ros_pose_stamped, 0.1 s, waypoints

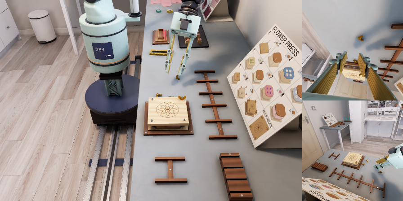R 566 426 74, 57 -26 -78, 26 96 -13, 43. Base. Camera 1473 364 674, -75 -4 -65, -2 100 -4
pose: {position: {x: 0.5661, y: 0.4261, z: 0.0738}, orientation: {x: 0.101, y: 0.937, z: -0.105, w: 0.316}}
gripper: {position: 0.0425}
base: {forward: 0.0000, left: 0.0000, turn_left: 0.000}

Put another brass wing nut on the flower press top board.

pose: {position: {x: 0.5588, y: 0.4305, z: 0.0798}, orientation: {x: 0.078, y: 0.964, z: -0.088, w: 0.240}}
gripper: {position: 0.0265}
base: {forward: -0.0002, left: -0.0001, turn_left: 0.000}
